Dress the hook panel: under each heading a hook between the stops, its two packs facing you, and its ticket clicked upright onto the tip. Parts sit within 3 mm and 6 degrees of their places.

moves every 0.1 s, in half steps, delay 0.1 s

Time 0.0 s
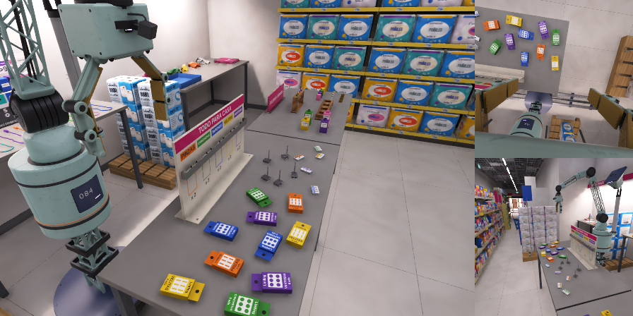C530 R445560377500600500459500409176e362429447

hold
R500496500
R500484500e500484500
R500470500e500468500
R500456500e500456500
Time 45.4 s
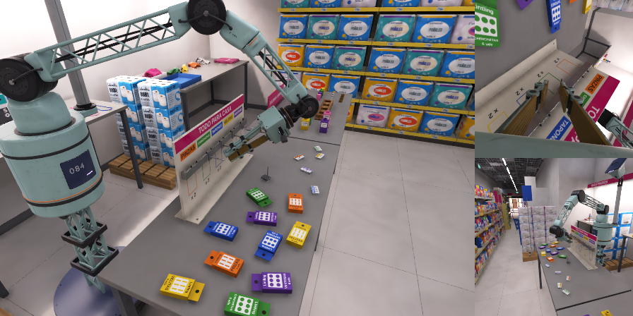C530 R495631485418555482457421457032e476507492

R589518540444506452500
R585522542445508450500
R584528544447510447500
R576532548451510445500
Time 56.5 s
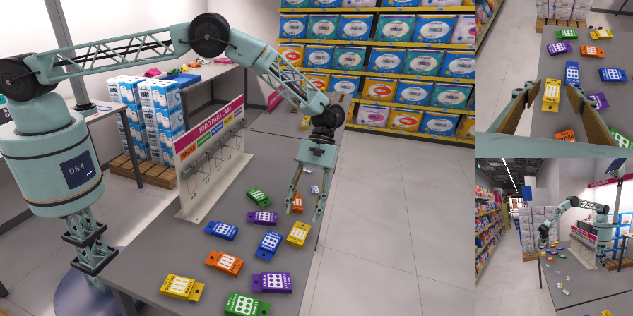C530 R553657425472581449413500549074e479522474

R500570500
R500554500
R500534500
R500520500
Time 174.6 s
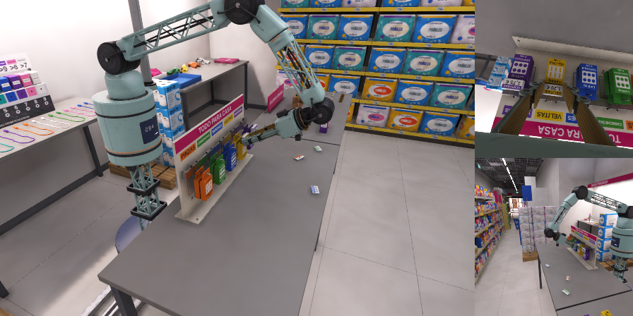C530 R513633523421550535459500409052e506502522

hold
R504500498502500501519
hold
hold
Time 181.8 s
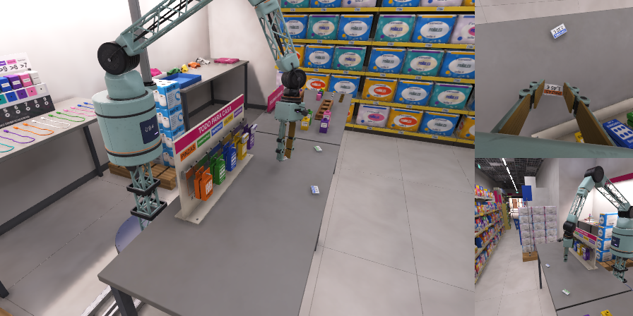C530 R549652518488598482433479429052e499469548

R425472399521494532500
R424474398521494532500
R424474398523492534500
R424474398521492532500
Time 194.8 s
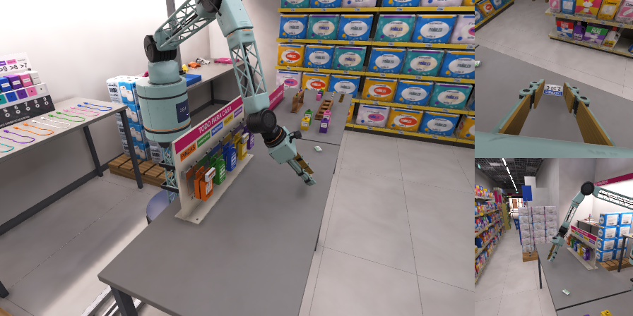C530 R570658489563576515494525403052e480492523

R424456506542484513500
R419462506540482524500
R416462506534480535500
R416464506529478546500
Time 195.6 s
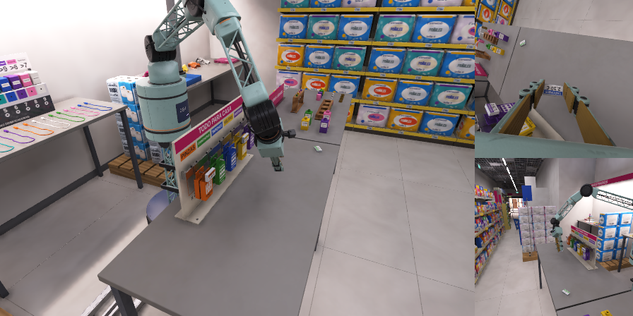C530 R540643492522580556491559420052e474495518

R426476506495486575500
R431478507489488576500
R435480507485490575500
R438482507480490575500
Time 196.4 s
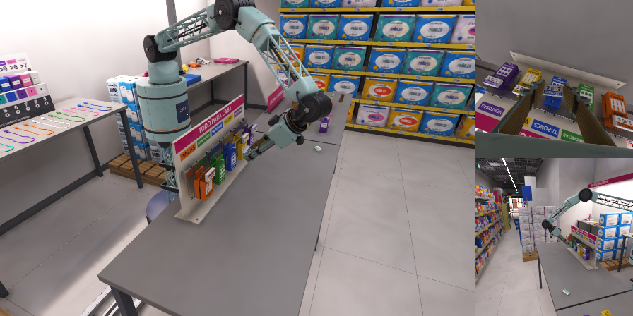C530 R512634495439568540458515411052e499508532

R476496505492496524500
R489498502497498510500
R497500500
hold
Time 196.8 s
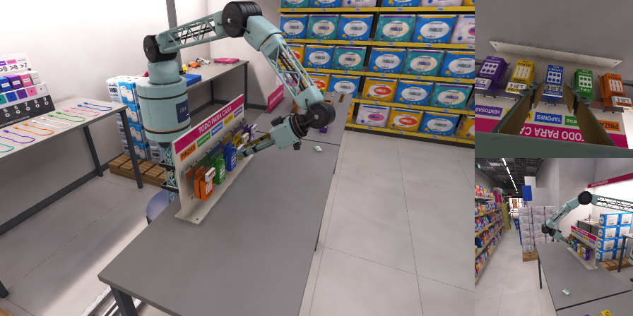C530 R507633496425557533459500409052e504514535

hold
R495498504
R488498506
R484498508501502498500
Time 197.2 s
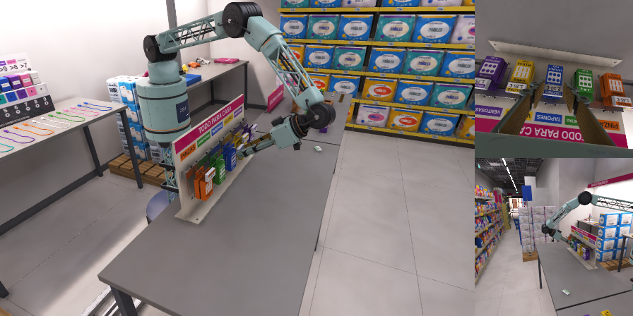C530 R506633497424556533460500408052e504513535

R484498508
R485498507
R488498506
R489500505
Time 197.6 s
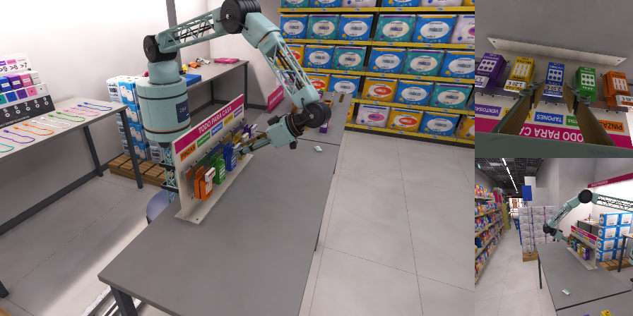C530 R503633498425557534459501409052e503510535

R493500503
R496500502
hold
hold
R489502505
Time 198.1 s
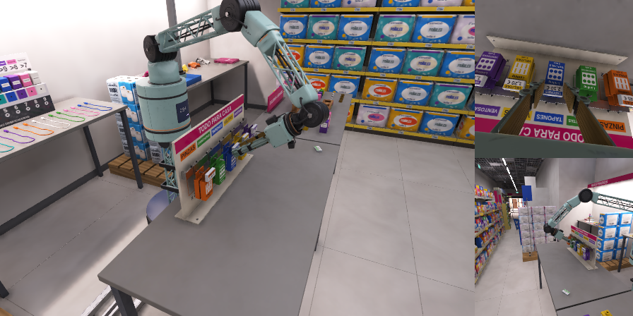C530 R502632498425557534459501409052e502509535

R484502508
R477504511
R475504511
hold
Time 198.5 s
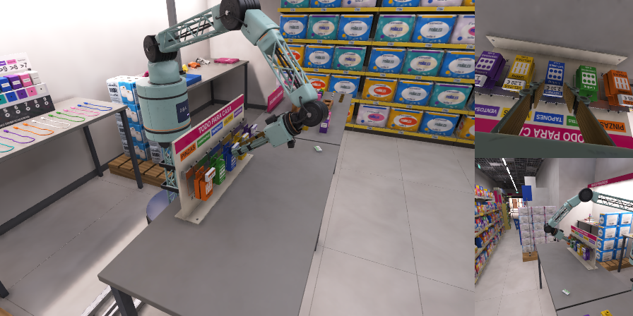C530 R502632499425557533460500409052e502507535

hold
R487504508
R495502504
R500500500
R503500500
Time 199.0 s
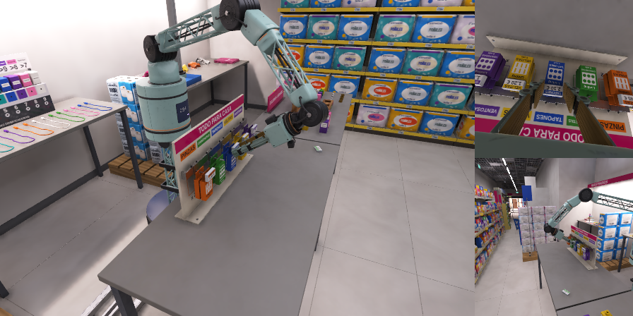C530 R502632499425557534459501409052e502508535

hold
R503498500
hold
hold
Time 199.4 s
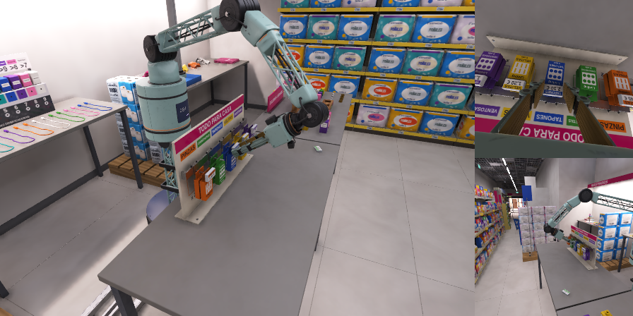C530 R502632499425557534459501409052e502508535

R503500500499500502519
hold
hold
hold
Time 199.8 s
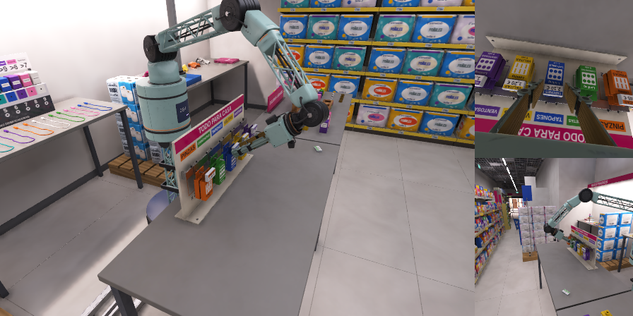C530 R502632499425557533459500409066e502508535

hold
hold
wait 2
R510494497
R520490497499502494500
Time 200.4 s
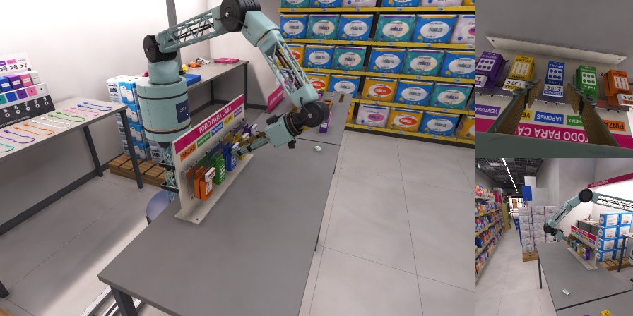C530 R502632499425557534459500409072e502509535

R544484504499514482500
R564482517499528467500
R580484529502542460500
R584492544507552456500
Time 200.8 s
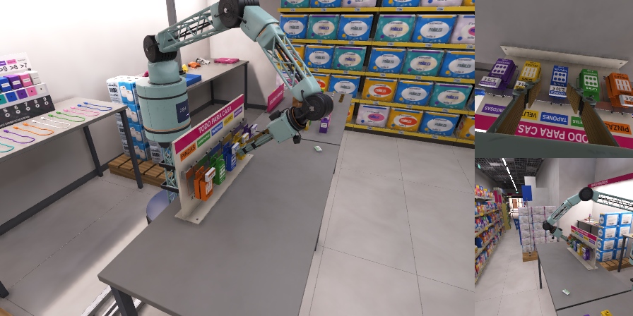C530 R511630500435565539451504413072e500504535

R586498552512558457500
R587500558514560461500
R587504561517562466500
R585506564521564471500
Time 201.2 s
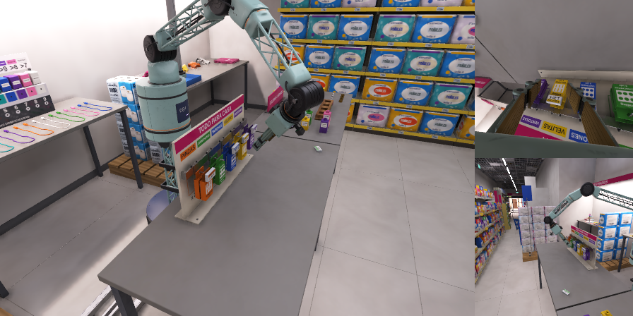C530 R528629510472575560427525436072e491494531

R582508564525566476500
R582508564526568482500
R582512567527568487500
R580512568526566492500
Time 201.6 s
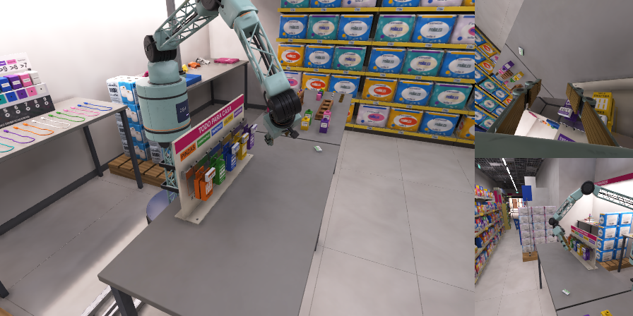C530 R546631524513566574413543477072e485491528

R578514569524566498500
R578514569525564503500
R579514572523562509500
R579518572521560512500
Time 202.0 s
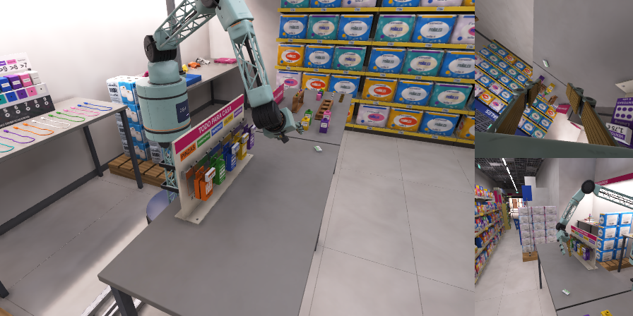C530 R563633539547553571413543525072e485489529

R578520574518558516500
R576522575516556519500
R578524576514554522500
R578526579512552524500
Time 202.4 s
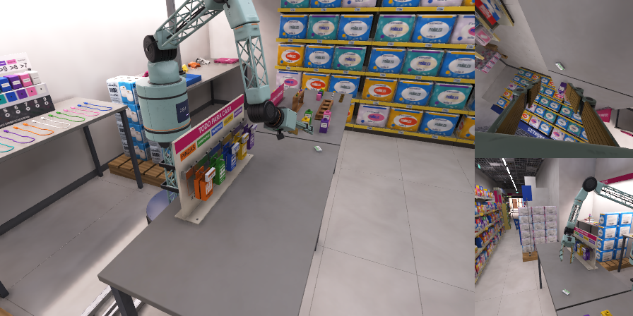C530 R582638556568551552430525567072e498483544

R577528578510552524500
R575530577507552525500
R574532576506550526500
R570536570504550525500
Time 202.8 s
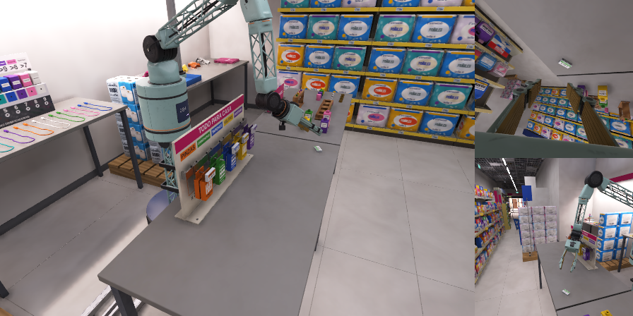C530 R596643570574559533452510587072e509479560

R558540559505548524500
R542538548503544520500
R523530526502530514500
R509522514500516507500
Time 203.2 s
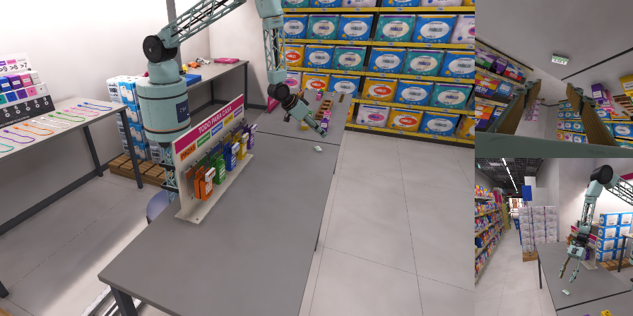C530 R609651582571570513482500598072e523478584

R500510503499508502500
hold
hold
hold
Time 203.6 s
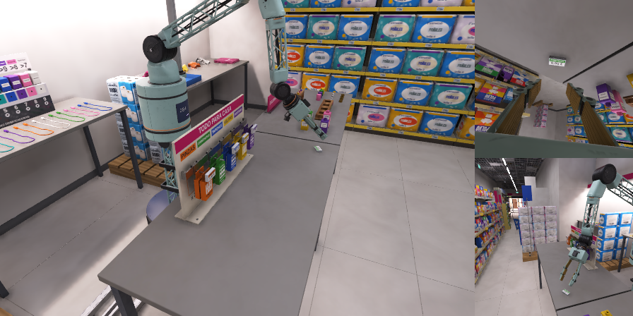C530 R610654584569572507490500599072e526478589

R500520500
R500542500
R502566501499500502500
R499578502
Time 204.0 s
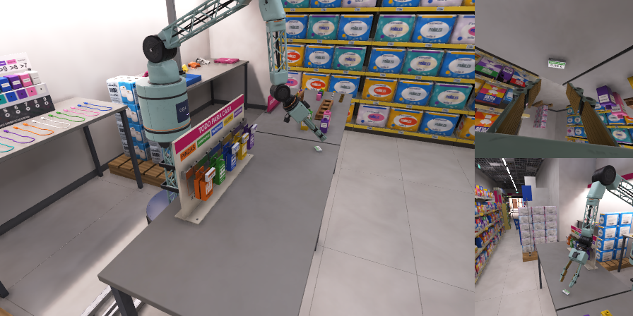C530 R610659584569572507490500599072e529485588

R499570502
R498556499500500500500
R498532499
R498516499
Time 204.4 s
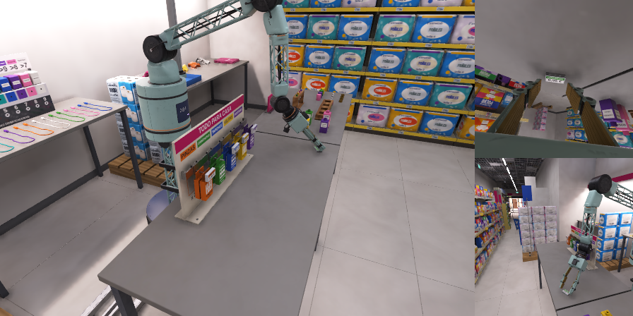C530 R610673584569572507489500599072e533496586

R500508500
hold
hold
hold
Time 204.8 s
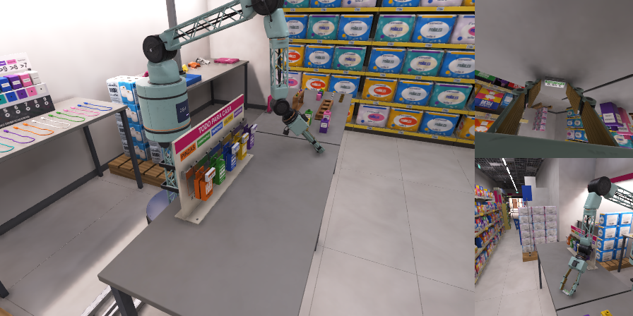C530 R610674584569572507490500599072e533497586

R500500500500500500460
R500500500500500500460
R500500500500500500460
R500500500500500500460
R500500500500500500490
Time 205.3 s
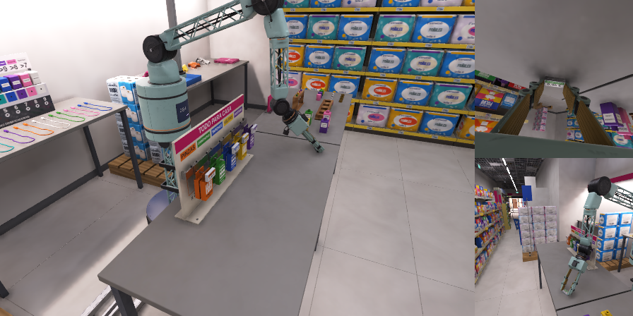C530 R610674584569572507490500599053e533497586

R500500500500500500490
R498498499500500500490
R497492498
R490480493502500501500
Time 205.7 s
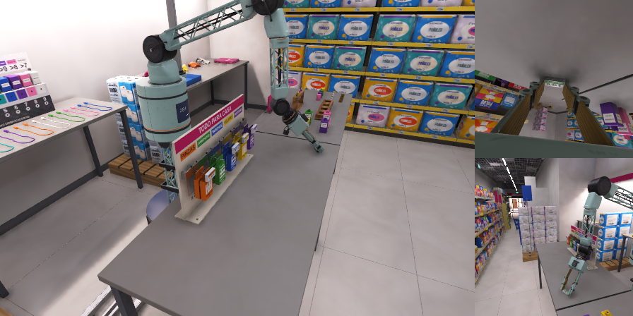C530 R610674584569572507490500599052e533497586

R470462476505500511500
R453450456510500520500
R444450445514502525500
R446462441513502527500
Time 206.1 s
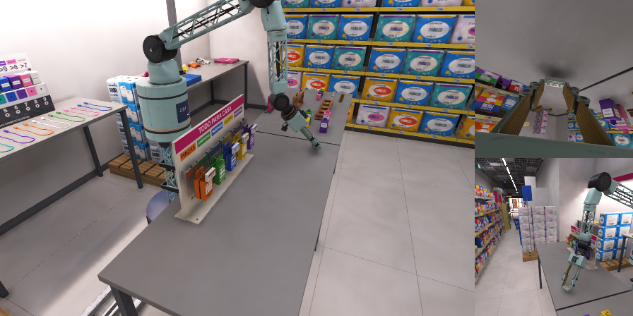C530 R603666578563577510491495599052e525484580

R451472445510502524500
R453476449506502522500
R458478449506502519500
R458480452506502519500
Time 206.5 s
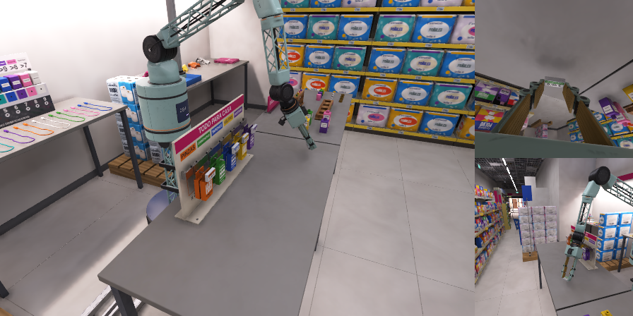C530 R594660568552584514494488599052e518477575

R458482452506502519500
R461484455506502519500
R461486455506502519500
R461486455504502518500
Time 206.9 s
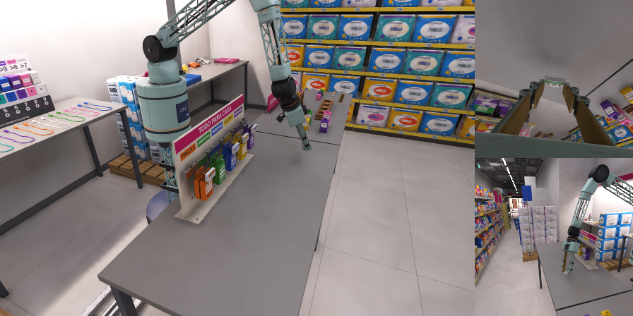C530 R585656558541589517497482598052e511472569

R458484452504504518500
R455484450504504518500
R452484448505504521500
R446482438505504524500
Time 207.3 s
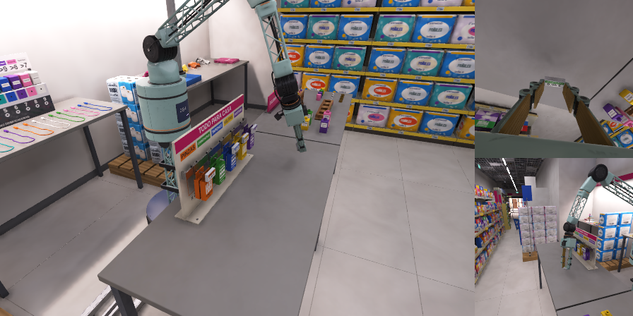C530 R575653547530593520502478597052e505470562

R437480430506504529500
R428478418507504532500
R420476410507506535500
R413476405505506538500
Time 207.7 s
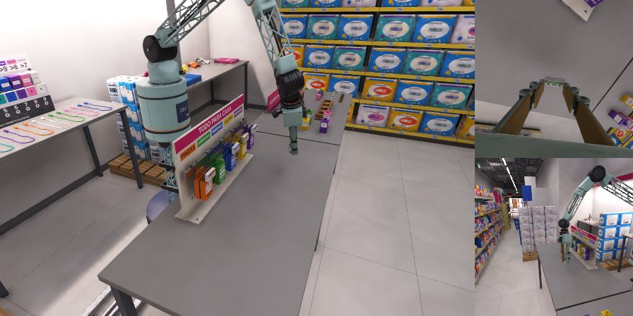C530 R564649534515596524509474596052e500470557

R410476403503506540500
R410478403503506540500
R410478403502506541500
R410476403501504540500
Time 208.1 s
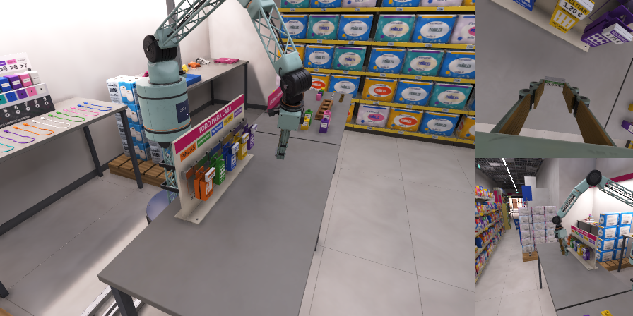C530 R545644514492596528521474594052e495476546

R410478405499504542500
R409478407499504542500
R408480409498504543500
R406480412497502545500
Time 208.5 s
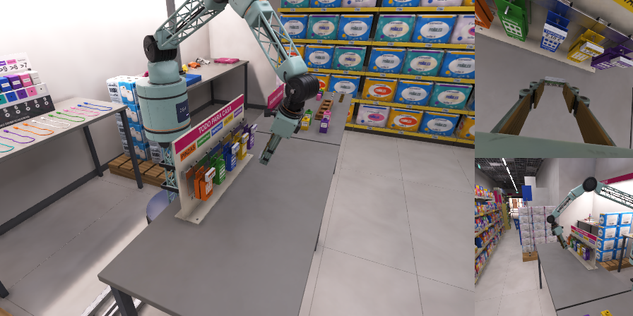C530 R526638494469590531531479593052e492487536

R403480415498502548500
R405482424496502546500
R413486439496502544500
R429490461496500536500
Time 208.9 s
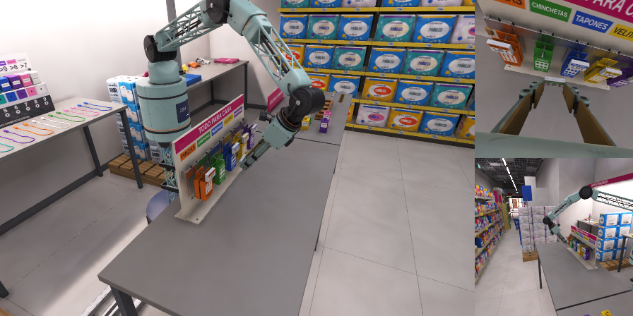C530 R507634476446578532540491591052e490503526

R455496484498498526500
R477500498498496516500
R490500503
hold
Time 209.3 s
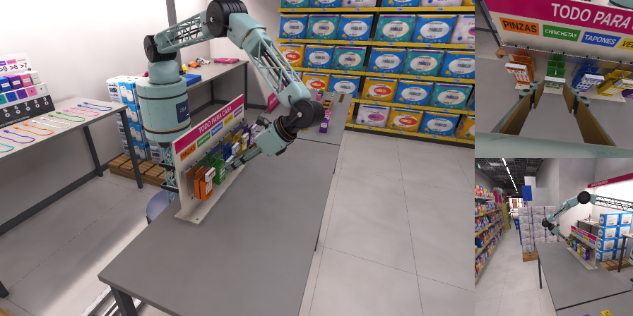C530 R496632471433568531541499591052e491512523

hold
hold
R496500502
R491500506501500498500
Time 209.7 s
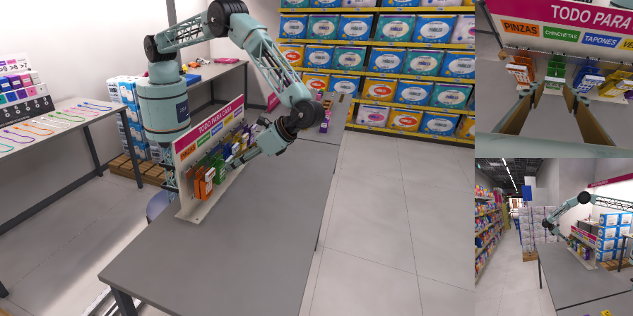C530 R496632471432567530540500591052e491512524

R486500509
R483500510
R483500510
R486500505
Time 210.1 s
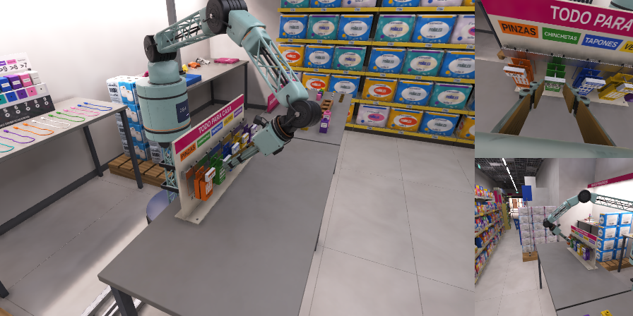C530 R493632472432567530540500592052e490509524

R489498505
R490500503
hold
R497500500
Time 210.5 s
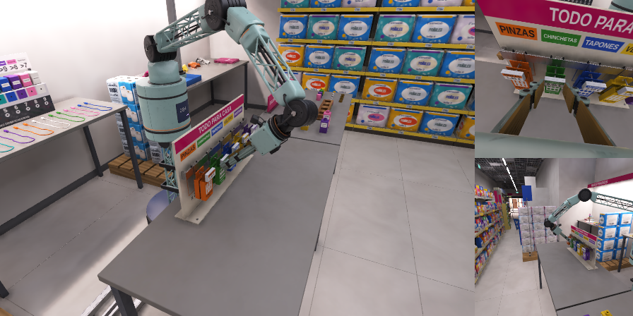C530 R491632473432567530540500591052e489507524

hold
hold
R492502504
R484504508
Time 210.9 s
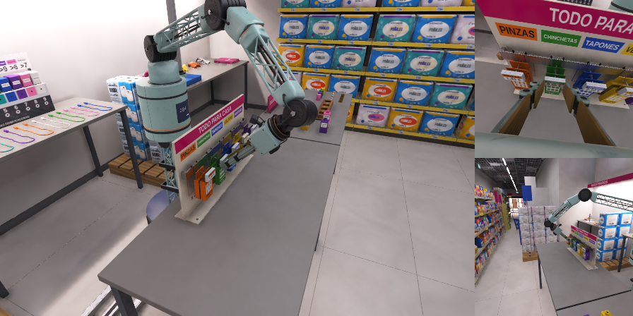C530 R491632473432567530540500591052e489506524

R479506509
R476506510
R475508511
R477506511502502501500
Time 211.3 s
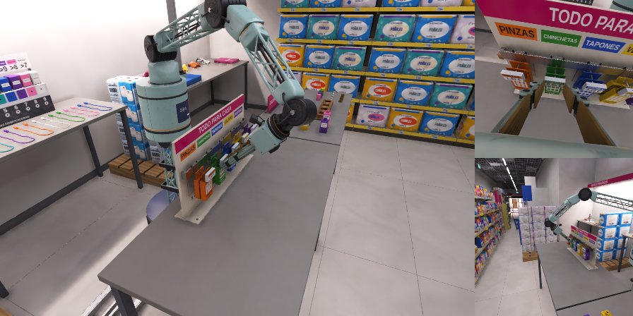C530 R490632474433568529540500592052e488504524

R488504506
R496502502
R501502498
R504500498
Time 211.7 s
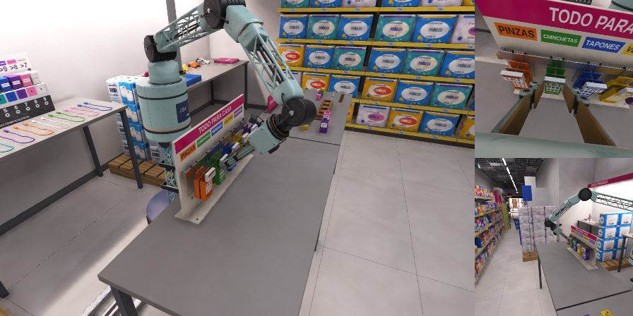C530 R490632474433568530541500591052e488505524

hold
R504500498
hold
hold
R504500498500500500519
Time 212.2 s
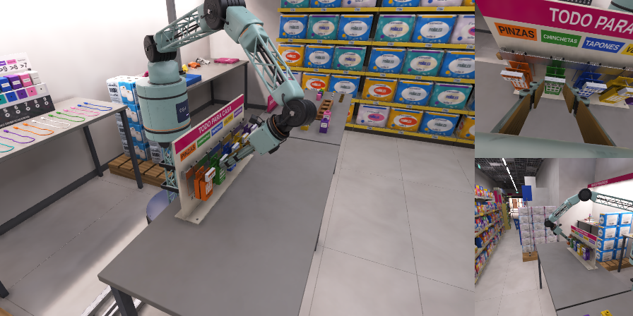C530 R490632474433568530541500591052e488506524

hold
R504500498
hold
hold
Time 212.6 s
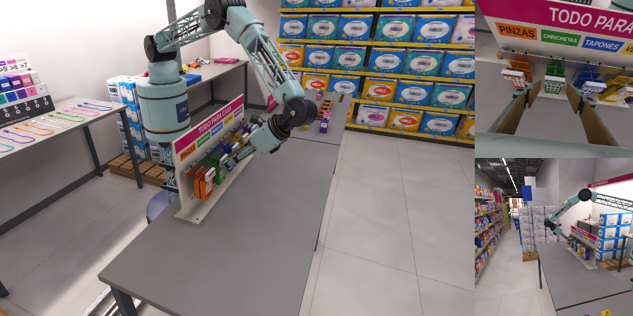C530 R491632473433568530541500591072e489506524

hold
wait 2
R507494497
R517484493497498498500
R544466480491496491500
